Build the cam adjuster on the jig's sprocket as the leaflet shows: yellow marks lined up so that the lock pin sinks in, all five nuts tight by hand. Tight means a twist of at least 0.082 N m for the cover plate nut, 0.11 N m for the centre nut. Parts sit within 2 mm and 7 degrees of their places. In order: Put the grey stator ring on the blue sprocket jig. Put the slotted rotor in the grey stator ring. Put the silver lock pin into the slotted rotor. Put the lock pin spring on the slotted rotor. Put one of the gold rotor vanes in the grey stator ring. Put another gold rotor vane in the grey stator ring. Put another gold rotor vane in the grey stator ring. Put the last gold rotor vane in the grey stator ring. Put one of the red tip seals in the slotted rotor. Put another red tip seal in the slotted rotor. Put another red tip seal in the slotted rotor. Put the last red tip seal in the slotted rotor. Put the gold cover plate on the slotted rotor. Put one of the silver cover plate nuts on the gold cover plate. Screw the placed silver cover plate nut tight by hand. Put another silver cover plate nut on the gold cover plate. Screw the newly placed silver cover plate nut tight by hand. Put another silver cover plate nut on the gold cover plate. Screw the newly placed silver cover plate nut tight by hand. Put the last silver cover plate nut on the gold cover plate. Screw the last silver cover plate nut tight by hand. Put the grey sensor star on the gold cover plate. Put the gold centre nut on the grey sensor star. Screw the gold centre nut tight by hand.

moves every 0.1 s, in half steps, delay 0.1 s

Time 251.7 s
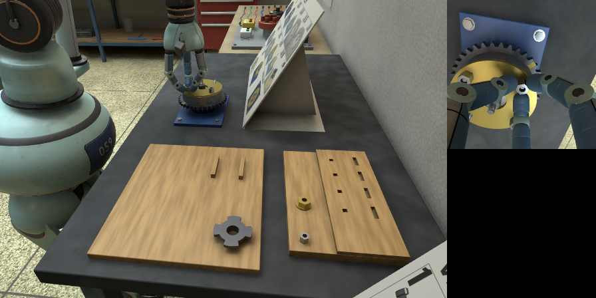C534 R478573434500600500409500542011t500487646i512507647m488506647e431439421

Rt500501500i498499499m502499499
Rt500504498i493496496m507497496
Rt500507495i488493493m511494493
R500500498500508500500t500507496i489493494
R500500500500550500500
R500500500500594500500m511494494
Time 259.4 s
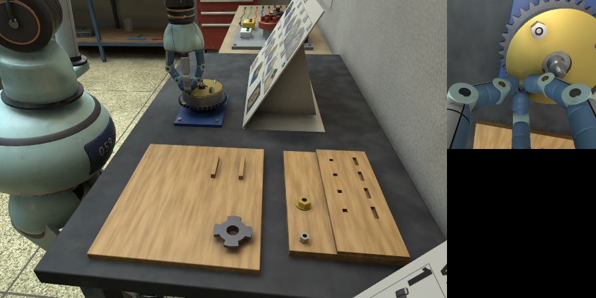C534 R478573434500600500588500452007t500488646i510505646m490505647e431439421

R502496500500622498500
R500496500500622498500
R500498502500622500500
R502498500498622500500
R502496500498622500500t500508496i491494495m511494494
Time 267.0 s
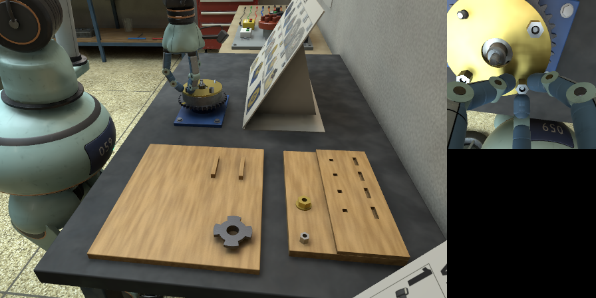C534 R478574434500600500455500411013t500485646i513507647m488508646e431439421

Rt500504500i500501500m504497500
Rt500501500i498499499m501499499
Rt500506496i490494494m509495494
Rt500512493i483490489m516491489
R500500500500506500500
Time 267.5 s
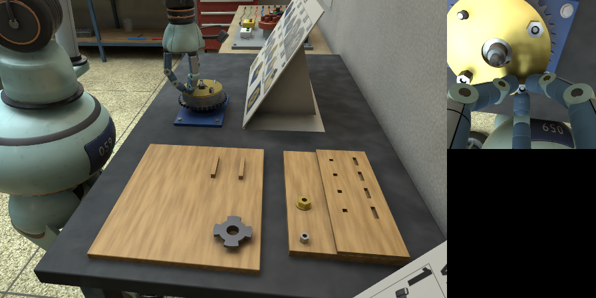C534 R478574434500600500455500411007t500488646i511506646m490506646e431439421

R500500500500516500500
R500500500500522500500
R500498500500522500500m514491491
R500498500500520500500i484492491
R500500500500518500500
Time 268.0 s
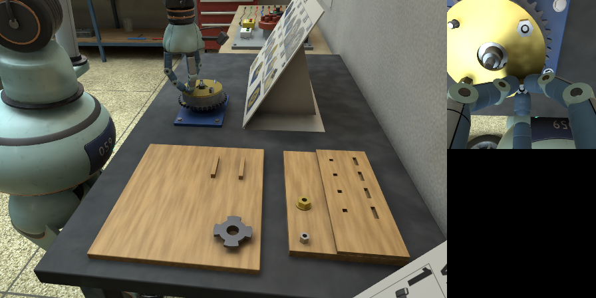C534 R478574434500600500442500418007t500489646i511505646m491506646e431439421

R500500500500518500500
R502500500500516500500t500512494i482493490m514489491
R502500500500516500500t500513493i479492488m515488489
R500500500500516500500t500515491i477491486m517486487
R500500500500514498500t500516491i476491485m518485486
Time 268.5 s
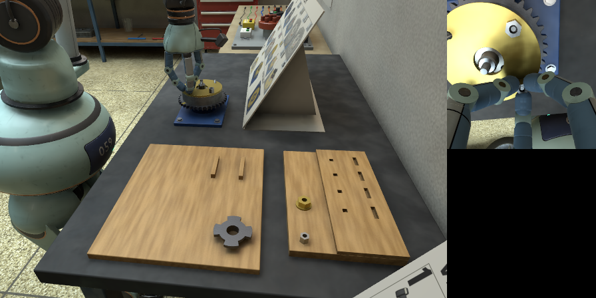C534 R478574434500600501429500430006t500489646i512504646m492507646e432439421

R502500500500512500500
R502498500500510500500i475492485
hold
Ri475493485m516483486
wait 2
R500500500500506500500t501516491i474494485m516482486
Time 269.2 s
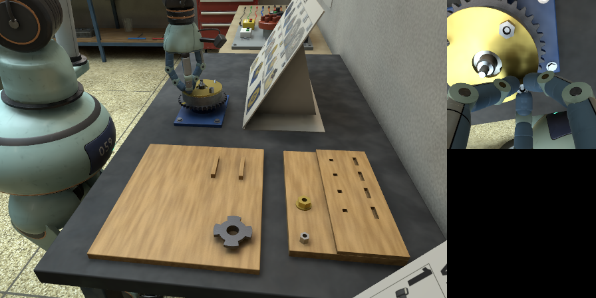C534 R478574434500600500425500434006t500489646i512504646m493507645e431439421

R500500500500510500500
hold
hold
R502498500t501512493i481493489m512486490
Rt500504498i493499497m504495497
R502496500t500499500i501501500m499500500
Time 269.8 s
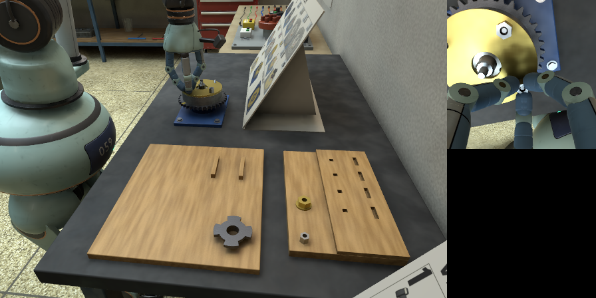C534 R478574434500600500422500437007t500489646i512504646m492508646e431439421

R502494500t500497500i502502500m497501500
Rt500496500i503502500m497501500
hold
Rt500499500
Rm498500500
Rt500499500i500502500m497500500
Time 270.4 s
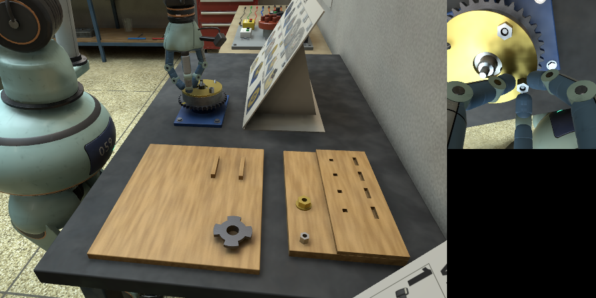C534 R478573434500600501422500438015t500485646i516506647m489509646e431439421

R500496498
R504474489500494500500t500498501m497500501
R513456474500484500500
R529468442500464500500i500501500
R545492409500446500500
R555506391500434500500
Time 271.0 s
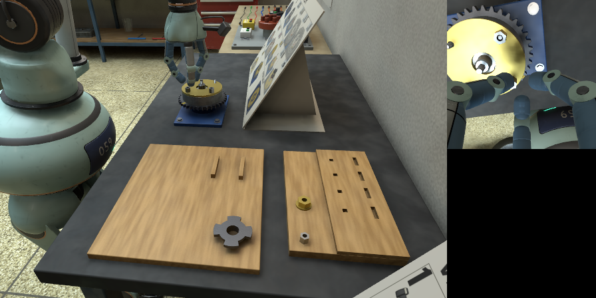C534 R482567425500600501435501424019t500482647i516508647m485509647e428438418

R557510384500430500500
R556512386500432500500
R557514384500430498500
R556514386500430498500
R557514384498430499500
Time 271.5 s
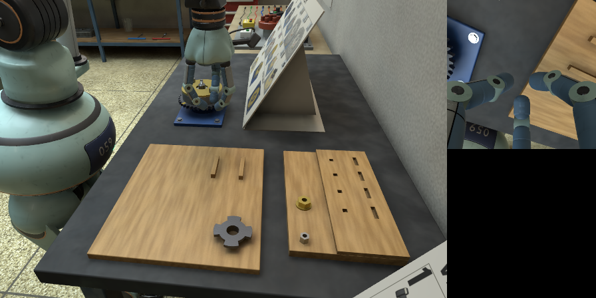C534 R496569398500600501486501401019t500482647i516509647m485509647e439442411

R557514386498430499500
R557514386500430498500
R557514384500430498500
R556514386498432499500
R556514386498430499500
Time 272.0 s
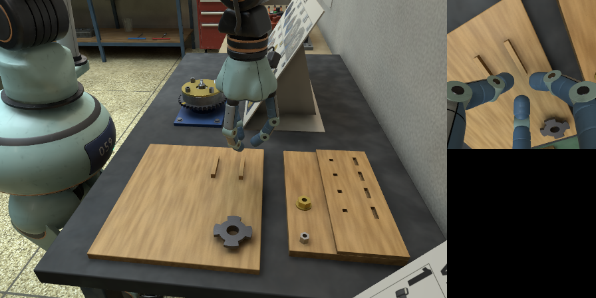C534 R511572366500600501549501413019t500482647i516509647m485509647e454452397

R556512388500430498500
R556514388500430498500
R553518395498436499500
R540532419498452499500
R525544449500468500500
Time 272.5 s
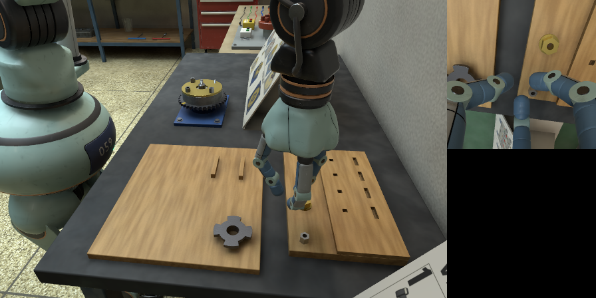C534 R526576336500600500591500460019t500482647i516509647m485509647e465470380

R513536476500484500500
R504518493498494499500
hold
hold
hold
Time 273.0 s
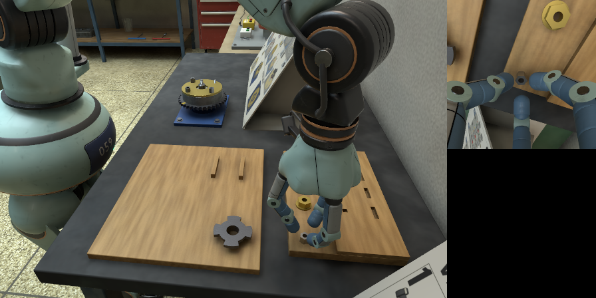C534 R530583329500600500597500474019t500482647i516509647m485509647e469478375

R500510502500502500500
R499518502
R499520502500502500500
R500516500t500505500i496498500m505497500
hold
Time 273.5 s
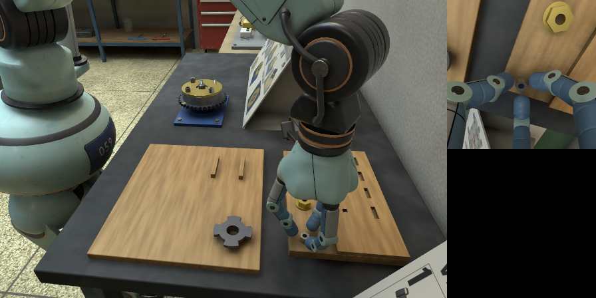C534 R529586329500600500596500473019t500482647i516509647m485509647e470479374

R500502500t500506500i496498500m505497500
Rt500506500i495498500m505497500
Rt500501500i495497500m501499500
Rt500504497i495497497m506496496
Rt500508495i490494493m511493492
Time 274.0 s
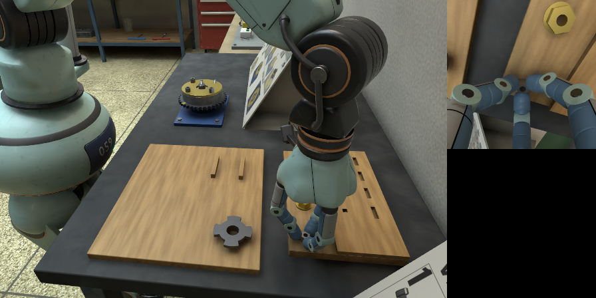C534 R529587329500600500596500473009t500488648i511507648m489507648e470480374

Rt500512493i487492490m515491490
R500498500i487493492m514492492
R500482502500498500500t500511495
R498464509500492500500t500510495
R490456535500470500500
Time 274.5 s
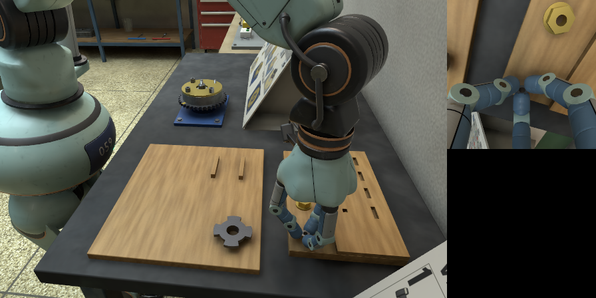C534 R530585329500600500596500473007t500489646i510506646m490506646e469479375

R481460566500444500500
R472470593500422500500
R469480604502410500500
R469484604502408501500
R470486608502406501500
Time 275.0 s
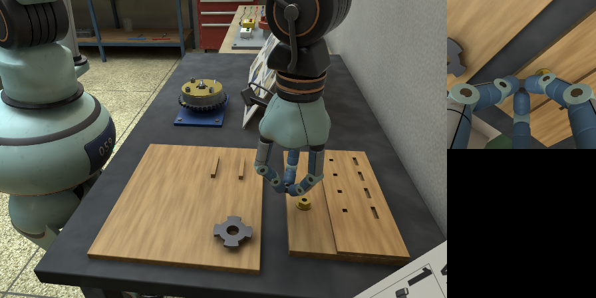C534 R524576348500600499596500527007t500489646i510506646m490506647e463464386

R469486606502408500500
R469486606502406500500
R469486606500408502500
R468486608500406502500
R467486606502406501500
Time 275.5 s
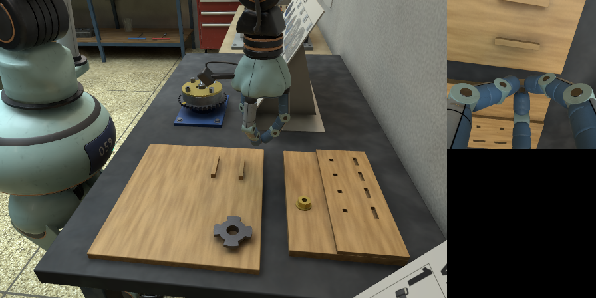C534 R515573377500600499540501591007t500489646i510506646m490506647e455452401

R469486604502408501500
R469486606502408500500
R469486606502406500500
R469486604502408501500
R469486606502408501500i488492493m514492491
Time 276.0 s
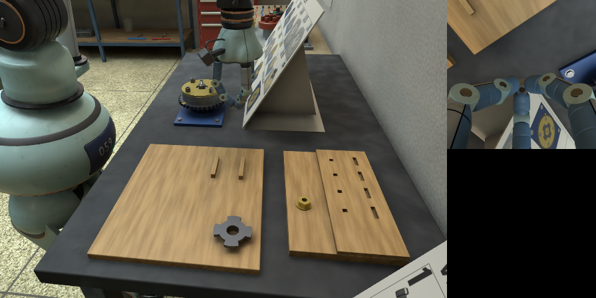C534 R507569406501600499455501589007t500489646i510506646m490506647e445445413

R469486606502408501500
R471486605502408501500
R471488603502410501500
R472492599502412501500
R477512579502430501500
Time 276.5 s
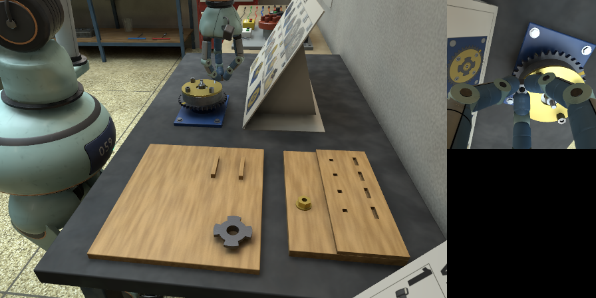C534 R498565434500600499403500524006t500489646i511506646m491506646e438441421

R486530553502454500500
R494530528502476500500
R498516509502492500500
hold
hold
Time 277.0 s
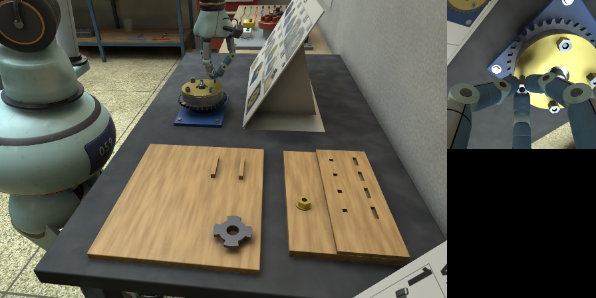C534 R495570447500600500401500485006t500489646i511506646m491506646e440443426

hold
R500504502
R500508502
R500510502
R500510500
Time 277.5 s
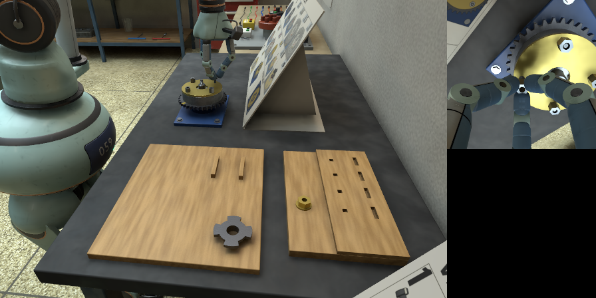C534 R494571447500600500401500485006t500489646i511506646m491506646e441443426

R500510500
R500506500
R500502500500498500500
Ri487493492m512492492
hold
